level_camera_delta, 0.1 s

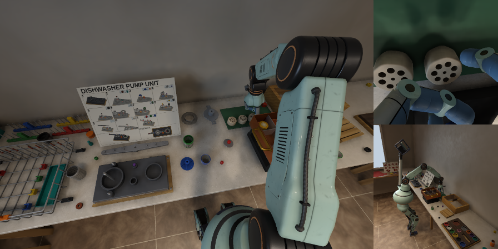R 363 622 512, 20 98 -9, 92 -21 -33, 55, tips 0 29 103, 33 19 147, -35 20 151. Base. Head -10 55. Camera 674, 0 82 57, 100 0 0

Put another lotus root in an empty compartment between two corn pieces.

R499515500500500500501t500500499i500500500m500500500 B500500500 E501500
